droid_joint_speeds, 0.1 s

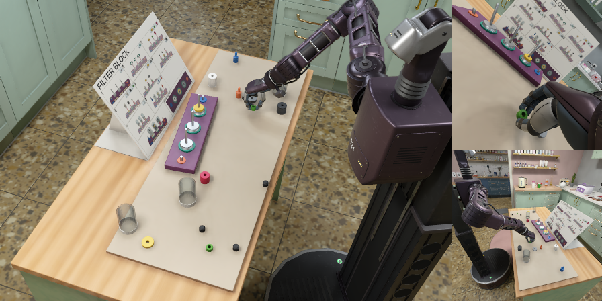R joints 73 109 -114 124 -157 35 -104, 273 -460 45, 0 0 -100, 93 -38 0, 13, tips 13 25 104, 20 51 105, 5 51 105, -8 34 52, -18 33 47. Torso joints 685. Base. Camera 562 749 1168, -11 -67 -74, -99 13 4

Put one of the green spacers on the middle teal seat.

[-0.17, -0.36, 0.70, -0.04, 0.64, 0.42, -0.27, 1.00, 0.000, 0.000, 0.000, 0.000, 0.000, 0.000, 0.000, 0.000, 0.000, 0.001, 0.009, -0.006, 0.000, 0.000, 0.000, 0.000, 0.000, 0.000, 0.00]
